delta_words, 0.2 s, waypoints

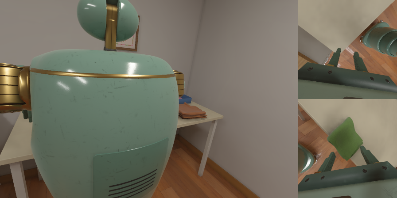R -130 450 835, -26 82 51, -1 -53 85, 78. L -543 379 666, -1 100 1, 87 1 -50, 40. Base. Camera 564, 3 31 95, 99 -11 0

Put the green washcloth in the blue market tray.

R right 4 down 10 near 9 tipaway 6 ccw 4 tipleft 1 open 3 L right 0
